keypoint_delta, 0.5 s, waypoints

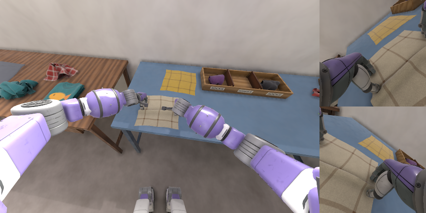R 108 585 388, 0 100 2, 22 -2 97, 32, tips 15 23 124, 21 70 126, 4 70 126, -13 70 122. L -107 584 437, 1 100 2, -23 2 -97, 34, tips 15 -20 125, 21 -69 125, 4 -69 125, -13 -70 122. Base. Head 0 54. Camera 600, 0 81 59, 100 0 0

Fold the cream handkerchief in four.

R500501500502500505500500496t501503500i500500500m500501500r500500500 L499483493499500493499499507t500501500i500494500m500494500r500495500 B500500500 E500500
